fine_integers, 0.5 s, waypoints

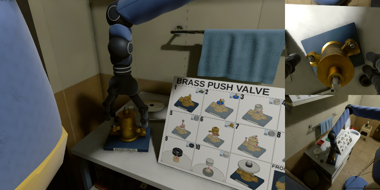R 593 11 907, -1 0 -100, 12 99 0, 130, tips 0 -77 177, 15 76 178, -15 75 178. Camera 69 -281 1276, 84 36 -42, 37 -93 -4
59326,1101,90673,-1868,-31281,28,12961,0,-7672,17667,1517,7576,17802,-1517,7500,17807

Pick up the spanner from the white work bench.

61697,1643,90610,430,-31304,1,9571,0,-6223,17671,1517,5412,17798,-1517,5339,17803
